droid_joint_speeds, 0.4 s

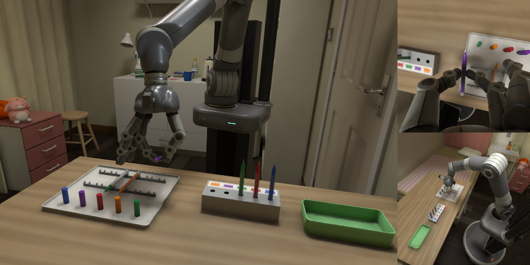R joints -43 27 -52 110 28 59 22, 610 57 132, 21 19 -96, 35 -93 -11, 6, tips 0 -16 175, 30 95 176, 0 14 177, -30 95 176. Torso joints 627. Camera 1128 423 406, -85 -42 -32, -45 89 2

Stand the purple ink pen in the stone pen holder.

[0.30, -0.25, 0.36, 0.33, 0.89, -0.36, -0.81, 1.00, 0.000, 0.000, 0.000, 0.000, 0.000, 0.000, 0.000, 0.000, 0.000, 0.000, 0.000, 0.000, 0.000]
